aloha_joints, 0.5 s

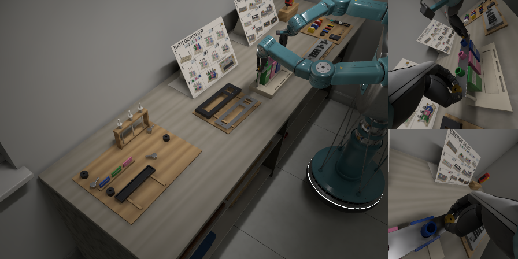R joints 100 6 -100 67 -115 104 -55, 591 -111 156, 0 0 -100, 39 -92 0, 17, tips 14 31 124, 24 64 125, 6 63 125. L joints 86 23 -71 52 97 -66 -43, 645 134 155, 0 -1 -100, -42 91 -1, 17, tips 15 -32 124, 23 -65 125, 5 -63 124. Torso joints 287. Base. Camera 378 1563 1139, 29 -64 -72, -91 -42 1
[1.508, 0.409, -1.234, 0.913, 1.700, -1.156, -0.755, 0.18, 0.015, -0.032, 0.124, 0.023, -0.065, 0.125, 0.005, -0.063, 0.124, 1.739, 0.113, -1.739, 1.169, -2.000, 1.817, -0.954, 0.18, 0.014, 0.031, 0.124, 0.024, 0.064, 0.125, 0.006, 0.063, 0.125, 0.287, 0.000, 0.000, 0.000]

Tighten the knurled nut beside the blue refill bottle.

[1.533, 0.502, -1.345, 1.156, 1.515, -1.006, -0.245, 0.22, 0.015, -0.029, 0.124, 0.024, -0.067, 0.125, 0.005, -0.065, 0.125, 1.760, 0.179, -1.757, 1.298, -2.035, 1.742, -1.055, 0.22, 0.014, 0.029, 0.124, 0.024, 0.067, 0.125, 0.006, 0.066, 0.125, 0.286, 0.000, 0.000, 0.000]
